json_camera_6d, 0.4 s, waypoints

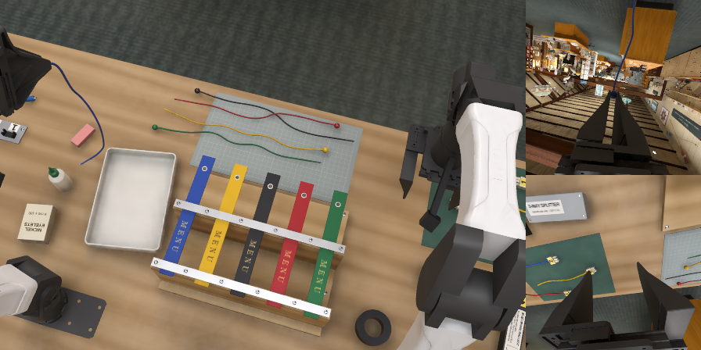R 283 42 858, 2 40 92, -96 -24 13, 75. L -264 -128 592, 45 -61 65, -87 -45 19, 10. Camera 917, 1 -40 -92
{"right": {"position": [0.283, 0.042, 0.858], "rotation": [-0.274, 0.882, -0.383, -0.961, -0.244, 0.126], "gripper": 0.075}, "left": {"position": [-0.264, -0.128, 0.592], "rotation": [-0.177, 0.654, 0.736, -0.874, -0.448, 0.187], "gripper": 0.010}}

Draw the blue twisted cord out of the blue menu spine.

{"right": {"position": [0.283, 0.042, 0.858], "rotation": [-0.274, 0.882, -0.383, -0.961, -0.244, 0.126], "gripper": 0.075}, "left": {"position": [-0.271, -0.111, 0.633], "rotation": [-0.232, 0.743, 0.628, -0.885, -0.429, 0.180], "gripper": 0.000}}
